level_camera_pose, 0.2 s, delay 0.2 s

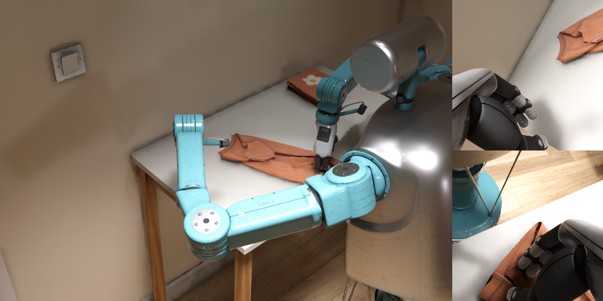R 294 1058 1352, 20 90 39, -41 44 -80, 26, tips 15 26 124, 21 68 125, 4 67 125. L -89 975 1217, 0 100 0, 16 0 -99, 23, tips 15 -28 124, 21 -66 125, 4 -66 125. Base. Camera 1097, 0 60 80, 100 0 0
R573764588520590539459544420026t500500500i500500500m500500500 L478744554500600500516500401023t500500500i500500500m500500500 B500500500

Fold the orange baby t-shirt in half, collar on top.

R573759587518593533455538419024t500501500i500499501 Li500499500m501500500
